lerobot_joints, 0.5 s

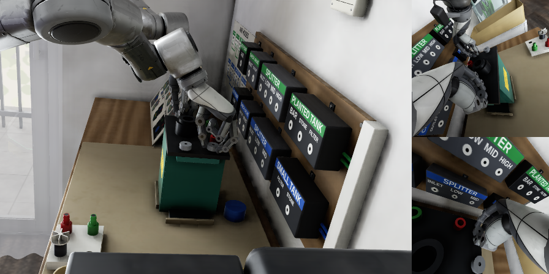R joints 113 45 -109 107 74 -69 111, 703 -94 223, -1 1 -100, 92 -39 -1, 19, tips 16 33 134, 26 68 135, 7 67 134, -11 46 60. L joints 104 63 -96 112 105 -38 3, 639 98 224, 1 1 -100, -46 89 1, 19, tips 16 -32 134, 25 -66 134, 7 -68 135, -11 -47 60. Torso joints 656. Base. Camera 516 -941 623, 18 90 -40, 98 -13 14
{"right_j1.pos": 113.5, "right_j2.pos": 45.5, "right_j3.pos": -109.2, "right_j4.pos": 106.8, "right_j5.pos": 73.8, "right_j6.pos": -69.0, "right_j7.pos": 111.5, "right_grip.pos": 18, "right_thumb_x.pos": 15.7, "right_thumb_y.pos": 32.8, "right_thumb_z.pos": 133.5, "right_index_x.pos": 26.0, "right_index_y.pos": 67.9, "right_index_z.pos": 134.8, "right_middle_x.pos": 6.8, "right_middle_y.pos": 67.2, "right_middle_z.pos": 134.0, "right_ring_x.pos": -11.1, "right_ring_y.pos": 46.4, "right_ring_z.pos": 60.1, "left_j1.pos": 103.9, "left_j2.pos": 62.5, "left_j3.pos": -96.0, "left_j4.pos": 111.5, "left_j5.pos": 105.1, "left_j6.pos": -37.8, "left_j7.pos": 3.1, "left_grip.pos": 18, "left_thumb_x.pos": 15.6, "left_thumb_y.pos": -32.5, "left_thumb_z.pos": 133.8, "left_index_x.pos": 25.4, "left_index_y.pos": -66.3, "left_index_z.pos": 134.5, "left_middle_x.pos": 6.8, "left_middle_y.pos": -68.4, "left_middle_z.pos": 134.9, "left_ring_x.pos": -10.7, "left_ring_y.pos": -47.1, "left_ring_z.pos": 60.2, "t1.pos": 655.7, "forward.pos": 0.0, "left.pos": 0.0, "turn_left.pos": 0.0}

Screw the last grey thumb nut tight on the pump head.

{"right_j1.pos": 114.5, "right_j2.pos": 29.4, "right_j3.pos": -108.3, "right_j4.pos": 83.6, "right_j5.pos": 101.0, "right_j6.pos": -95.4, "right_j7.pos": 145.2, "right_grip.pos": 4, "right_thumb_x.pos": 16.8, "right_thumb_y.pos": 52.1, "right_thumb_z.pos": 127.3, "right_index_x.pos": 23.6, "right_index_y.pos": 57.0, "right_index_z.pos": 131.4, "right_middle_x.pos": 6.5, "right_middle_y.pos": 58.9, "right_middle_z.pos": 130.7, "right_ring_x.pos": -11.1, "right_ring_y.pos": 45.9, "right_ring_z.pos": 60.4, "left_j1.pos": 89.2, "left_j2.pos": 49.4, "left_j3.pos": -68.8, "left_j4.pos": 84.0, "left_j5.pos": 130.6, "left_j6.pos": -80.5, "left_j7.pos": -65.2, "left_grip.pos": 4, "left_thumb_x.pos": 15.8, "left_thumb_y.pos": -51.8, "left_thumb_z.pos": 127.6, "left_index_x.pos": 24.0, "left_index_y.pos": -58.2, "left_index_z.pos": 131.4, "left_middle_x.pos": 6.3, "left_middle_y.pos": -58.5, "left_middle_z.pos": 131.3, "left_ring_x.pos": -10.7, "left_ring_y.pos": -46.4, "left_ring_z.pos": 60.5, "t1.pos": 655.2, "forward.pos": 0.1, "left.pos": 0.0, "turn_left.pos": 0.0}
